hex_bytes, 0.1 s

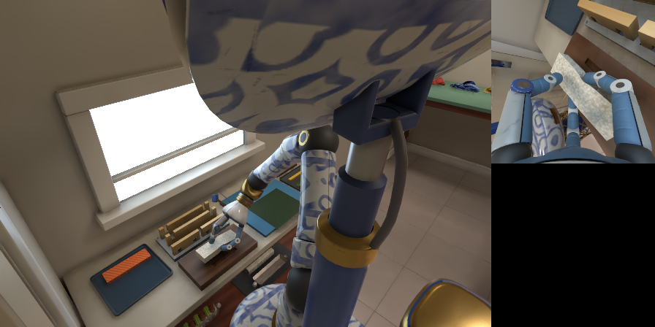R -103 721 651, -56 61 -55, 43 79 43, 39, tips 0 -27 146, 24 14 146, -24 14 147. Base. Camera 798, -1 54 84, 100 1 0

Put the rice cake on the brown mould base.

80181280E800800800D50800800800800800800800800800800800800
